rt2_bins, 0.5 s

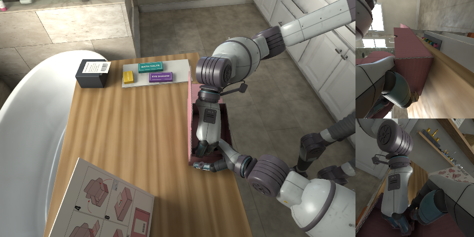R 781 84 95, 15 9 -99, 26 96 12, 0, tips 20 48 153, 30 62 154, 6 63 154. L 797 91 27, 79 -8 -60, 10 100 0, 5, tips 18 -47 152, 30 -72 153, 6 -73 153. Base. Camera 897 405 723, -7 -59 -81, -99 14 -2

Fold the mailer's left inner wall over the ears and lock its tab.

0 128 128 148 128 128 128 254 129 132 126 128 126 126 128 126 127 128 128 145 132 157 129 255 128 128 128 128 128 128 128 128 128 128 128 128
